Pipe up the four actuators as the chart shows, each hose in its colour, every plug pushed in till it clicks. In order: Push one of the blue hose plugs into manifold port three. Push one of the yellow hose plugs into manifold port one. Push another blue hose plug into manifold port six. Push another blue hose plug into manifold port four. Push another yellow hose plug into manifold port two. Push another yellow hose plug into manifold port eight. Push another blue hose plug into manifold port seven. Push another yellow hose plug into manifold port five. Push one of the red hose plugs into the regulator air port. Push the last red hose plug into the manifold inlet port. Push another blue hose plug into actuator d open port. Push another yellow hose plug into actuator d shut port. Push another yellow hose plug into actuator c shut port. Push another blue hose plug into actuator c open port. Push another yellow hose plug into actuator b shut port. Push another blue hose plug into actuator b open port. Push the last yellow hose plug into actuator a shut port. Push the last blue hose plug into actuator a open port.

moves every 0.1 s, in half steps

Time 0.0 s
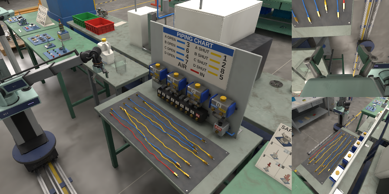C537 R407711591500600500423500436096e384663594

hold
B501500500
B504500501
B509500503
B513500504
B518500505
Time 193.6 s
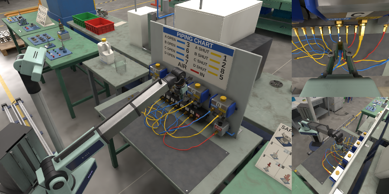C537 R556719537521596518565500424013e524673515

hold
R502500501
hold
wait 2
R506500505
R512500510
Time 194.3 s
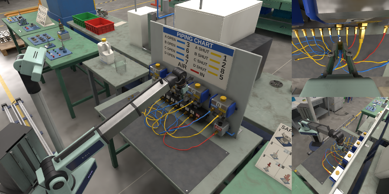C537 R557720539521596518564500423013e525673515

R518500515
R521500518
R520500517
R518500515
R517500514501500498500
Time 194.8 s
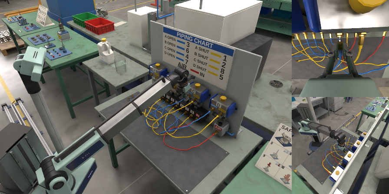C537 R561720542521596517564500424013e529673518

R520500514
hold
R512500507
hold
hold
R514502509
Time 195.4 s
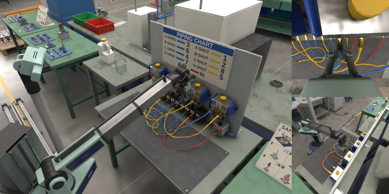C537 R562720543520596517565500424013e531673520

R517502511503500497500
R520502514
R521502515504500495500
R521502515
hold
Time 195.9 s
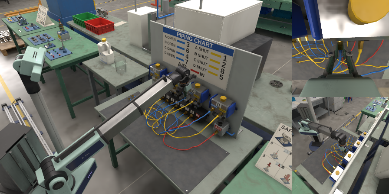C537 R563720543520596518565500424013e532673520

hold
R514502509
R512502507
R515502510505500494500
R518502513506500492500
R520502514508500491500
R520504514507500488500
R520502514505500491500
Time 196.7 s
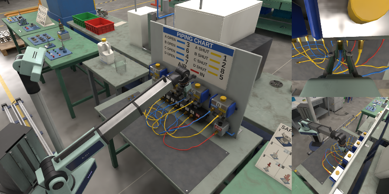C537 R563720543522596519565501424013e531674520

R520502514502500494500
hold
hold
hold
hold
R512502507
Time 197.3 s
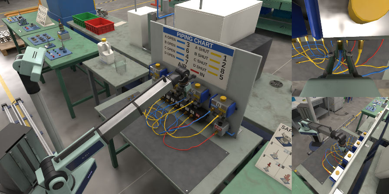C537 R563720543522596519565500424012e531674520

R504502501
R500502497
R498502496
hold
R498500496
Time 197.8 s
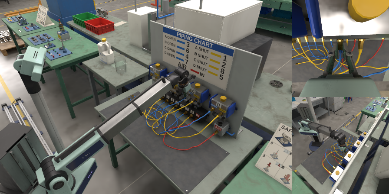C537 R563720543524595520565500424012e529674519

hold
hold
R498500496500500500515
hold
hold
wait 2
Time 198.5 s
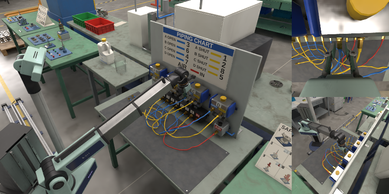C537 R563720543524595520565500424028e529674518

hold
R497490497
R491474492
R480450486500496500500
R470426477500488500500
R447420482499478502500
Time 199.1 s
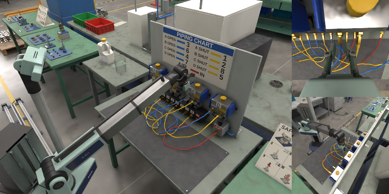C537 R560714541524595521566500425028e527669516

R422430500499466502500
R398448522499458502500
R384468539499452502500
R378480549499450502500
R378492555499450502500
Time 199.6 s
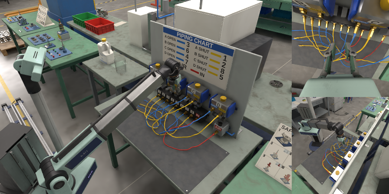C537 R542704544517595525584500445028e513660517

R379502557499450502500
R380510559499450502500
R380520559499448502500
R383530559499448502500
R384540557499450502500
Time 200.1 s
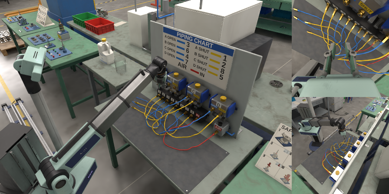C537 R518706556507596528597500477028e497662525

R387548557499450502500
R390558554497450500500
R394566552499450502500
R398572550500450500500
R402576548500450500500
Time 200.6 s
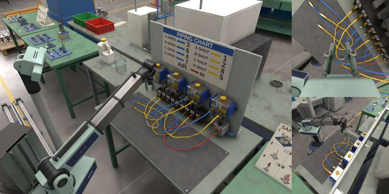C537 R497717567497596528599500510028e483672534

R403582547498450499500
R407586545497450500500
R410590542497450500500
R413594542499450502500
R420600540500450500500
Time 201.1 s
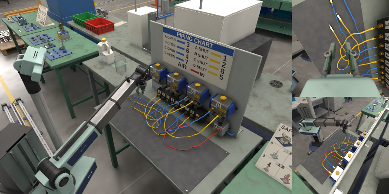C537 R479734576489596524590500543028e471687543

R424604538500450500500
R435606531498450499500
R444604526498454499500
R461596519498462499500
R475580511500474500500
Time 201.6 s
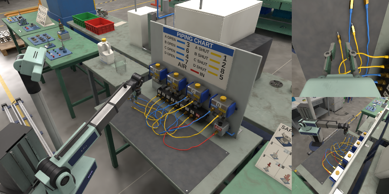C537 R467752581483597519574500567028e463704551

R486556507500484500500
hold
R497514500
hold
hold
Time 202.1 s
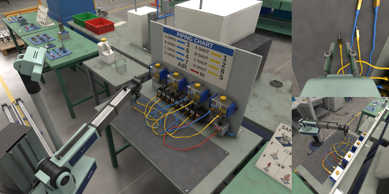C537 R465762583481597517567500574028e462710552

hold
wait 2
R501516498500496500500
R503532500500492500500
R503550500500490500500
R503556500500490500500
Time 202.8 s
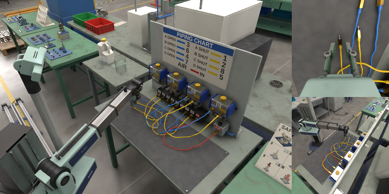C537 R465764582480597517565500576028e462714552

R501550498
R501540498
R500526500500498500500
R500514500
hold
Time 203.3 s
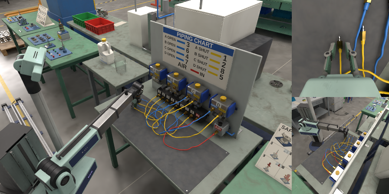C537 R465773582480597516562500578028e463720552

R500502500500500500472
hold
hold
hold
hold
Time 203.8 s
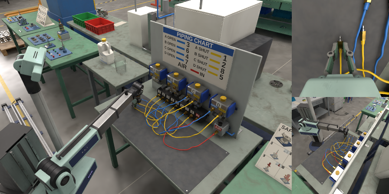C537 R465773582480597516562500578014e463720552

hold
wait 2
R500482500
R501458498500502500500
R503430497500516500500
R505410497500532500500
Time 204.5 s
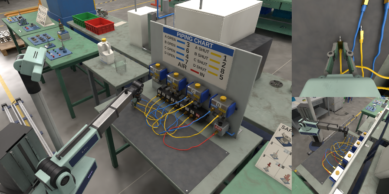C537 R465768582480597517564500577014e463716552

R509400495500544500500
R513394490500548500500
R519394487500550500500
R523396482502552501500
R531398479502552501500
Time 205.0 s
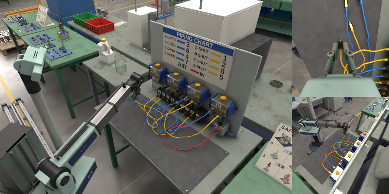C537 R468748580486597522584500554014e462699548

R536402473500552500500
R544406469500552500500
R551410464500552500500
R559418458500552500500
R563426453500552500500
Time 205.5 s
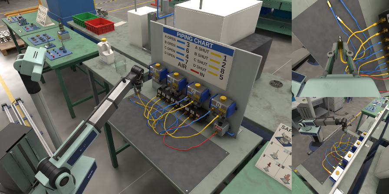C537 R476731575494596526597500524014e466683540

R569436448500552500500
R575444445500552500500
R579452443500550500500
R584458440500552500500
R587464443500552500500
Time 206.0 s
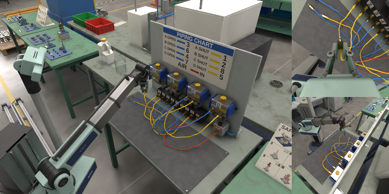C537 R491719564503596527599500486014e474673531

R589466444500552500500
R592468449498552499500
R595472455498552499500
R601480470498552499500
R604490485501552498500
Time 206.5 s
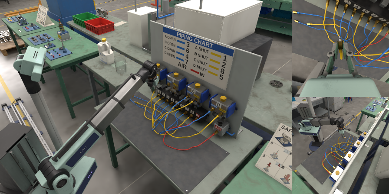C537 R509713554512596524588500453014e486668525

R599506510501552498500
R592520533501550498500
R584532549500544500500
R577536557500536500500
R566534552500524500500
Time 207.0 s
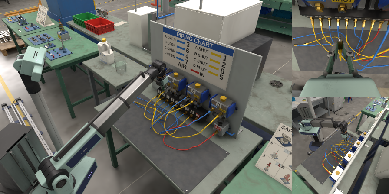C537 R527716559519596519569500427014e499670533

R551528542
R532516527
hold
hold
R502500501
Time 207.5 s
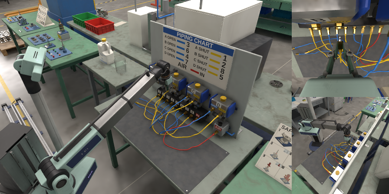C537 R534720565521596518565500424014e505673538

hold
hold
hold
hold
R505500507
R511500512498502499500
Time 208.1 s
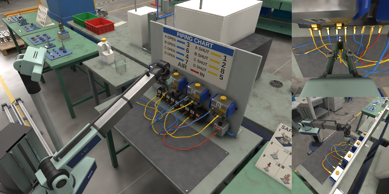C537 R534720565521596518565500424014e505673539

R517500517
R519500518
R520498517
R518498515
R517498514
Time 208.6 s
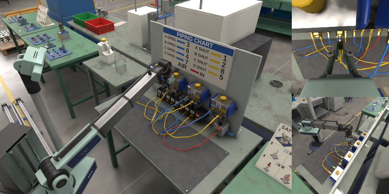C537 R537720568521596517564500423014e508673542

R515500513
R514500512
hold
R508500506
hold
hold
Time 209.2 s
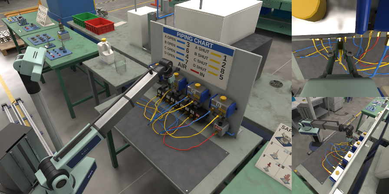C537 R539720569521596516564499423014e510673544

R511500509503500497500
R515500513
R518500515
R520500517
hold
R514500512
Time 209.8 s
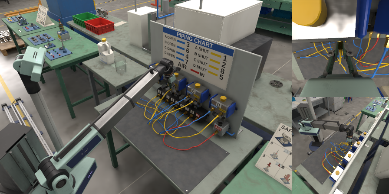C537 R540720570520597516564499423014e511673545

R514500512504500495500
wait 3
R508500506503500497500
R502500501501500498500
R498500499
R495500496
hold
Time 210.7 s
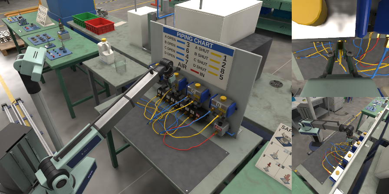C537 R540720570521596517564499423014e510673544

hold
hold
R495500496499500502513
hold
hold
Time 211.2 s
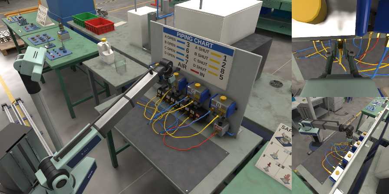C537 R539720570521596517564499423028e510673544

hold
R498492499
R492474494
R482452487500496500500
R471428478500488500500
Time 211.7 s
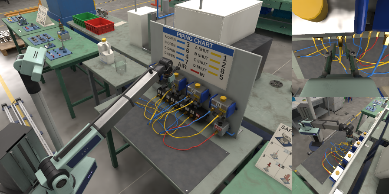C537 R538717569521596517564499424028e509670543

R452420483500478500500
R426426501500466500500
R401444524500458500500
R388464547500452500500
R383482559500450500500
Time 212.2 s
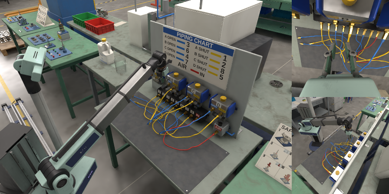C537 R524704570517596521579499439028e498659542

R381496567499450502500
R383508569499450502500
R383518569499450502500
R385532568502450501500
R389544566502450501500
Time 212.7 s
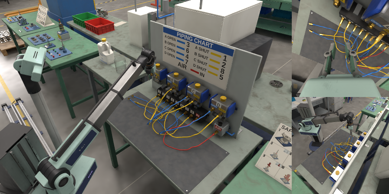C537 R501705583509596525595499469028e482660551

R394556565500450500500
R398566563500450500500
R401572558500450500500
R406580557499450502500
R408586553499450502500
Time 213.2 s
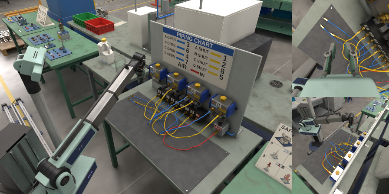C537 R481718595500597526600499502027e468672561

R412592552500450500500
R416596550500448500500
R419600547500450500500
R424604544500450500500
R428608542502450501500
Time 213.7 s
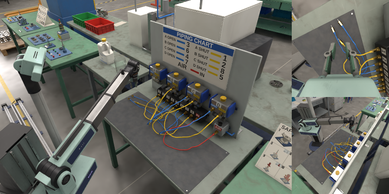C537 R465737605491597524593499536027e458688570

R438610537500450500500
R450610529499454502500
R464600522499462502500
R478582513500472500500
R486560507
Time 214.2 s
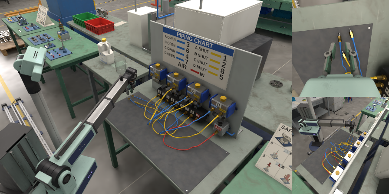C537 R456757611484597520579500561028e453706577

R495534503500492500500
hold
R500506500
hold
hold
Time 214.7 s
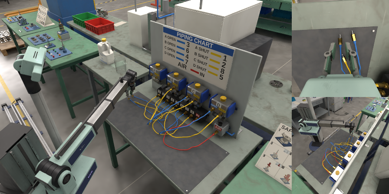C537 R455762611484597520577500564028e453710578

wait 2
R500516500
R499534502
R499550502
R499556502
R498550499
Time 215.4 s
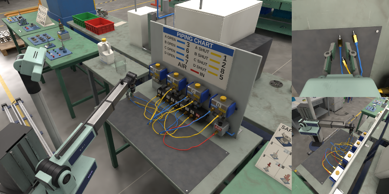C537 R455768611484597520577500564027e453715578

R498542499
R500526500
hold
hold
R500502500500500500472
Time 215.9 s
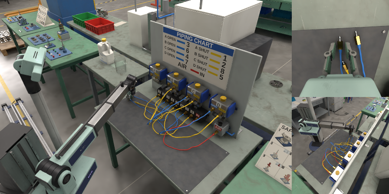C537 R455773611484597520577500564028e453720578

hold
hold
hold
hold
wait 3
R500482500
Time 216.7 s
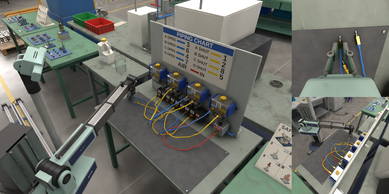C537 R455773611484597520577500564014e453720578

R501460498500504500500
R503428497500514500500
R506404492500528500500
R512388489500540500500
R518380481500546500500
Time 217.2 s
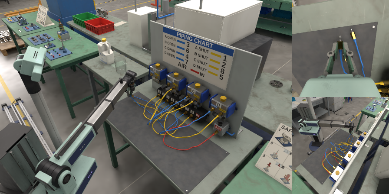C537 R456760610486597521584500555014e452709576

R525378474502548501500
R531380466502550501500
R539386457500550500500
R548394449500550500500
R557402438500550500500
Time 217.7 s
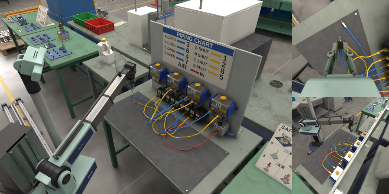C537 R462737604494597525597500524014e454689568

R565412432500550500500
R570424423500550500500
R575434420500550500500
R579444415500550500500
R585452412500552500500
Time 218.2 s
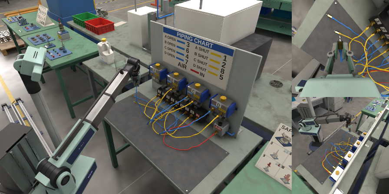C537 R476722589502596527600500490014e461676554

R586458410500550500500
R590462411498550499500
R593466414498550499500
R598470420498550499500
R606474430500552500500
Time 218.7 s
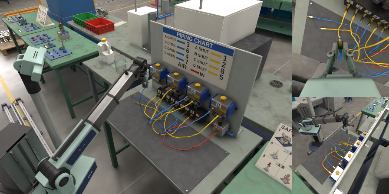C537 R493715572511596524591500457014e472669540

R612482445500550500500
R612500479500550500500
R609518513500550497500
R599532544500542497500
R589538556500534497500
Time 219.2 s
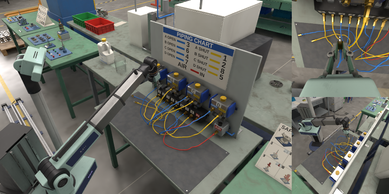C537 R514715569519596519571500430014e488669540

R571534552500522500500
R553528542
R531518526
R515510513
hold
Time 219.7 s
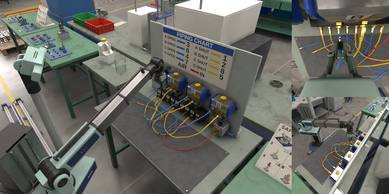C537 R524720576520596517564500424014e496673549

hold
hold
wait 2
R505500507
R513498513
R519498518
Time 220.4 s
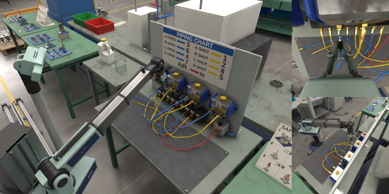C537 R525720577520596517564500424014e497673550

R521498518
R520500517
R518500515
R517500514501500498500
R517500514
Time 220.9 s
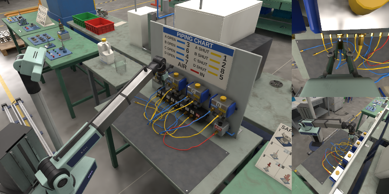C537 R529720580520596517564500424014e501673553

R515500513
hold
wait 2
R512500510503500497500
R515500513
R518500515
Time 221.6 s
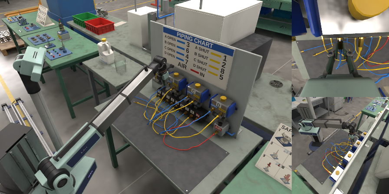C537 R529720581520597517564500424014e502673554

R521500518504500495500
hold
hold
hold
R508500506503500497500
R503500503501500498500
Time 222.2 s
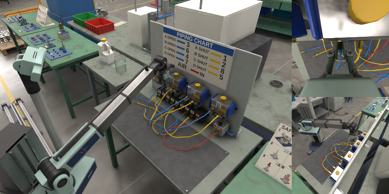C537 R530720581520596517564500424014e503673555

R500500500
R497500497
hold
hold
hold
hold
